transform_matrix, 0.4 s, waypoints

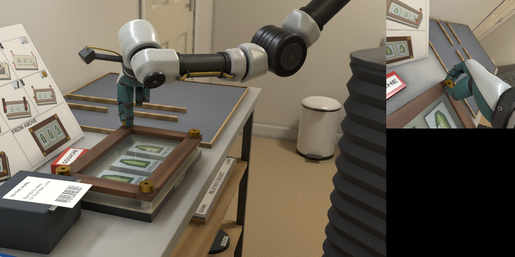R 535 -410 70, 0 0 -100, -35 -94 0, 16, tips 15 31 124, 24 62 125, 5 62 125, -10 43 56, -22 42 51. Base. Camera 988 506 434, -53 -77 -35, -83 56 3
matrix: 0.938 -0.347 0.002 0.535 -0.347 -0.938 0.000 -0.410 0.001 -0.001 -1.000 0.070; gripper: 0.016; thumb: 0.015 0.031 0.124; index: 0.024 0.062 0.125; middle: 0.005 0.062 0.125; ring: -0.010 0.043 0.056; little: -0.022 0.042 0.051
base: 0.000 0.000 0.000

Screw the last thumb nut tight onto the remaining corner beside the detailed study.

matrix: 0.900 -0.436 0.002 0.533 -0.436 -0.900 0.003 -0.411 0.000 -0.003 -1.000 0.071; gripper: 0.001; thumb: 0.018 0.049 0.119; index: 0.022 0.055 0.123; middle: 0.006 0.055 0.122; ring: -0.010 0.042 0.056
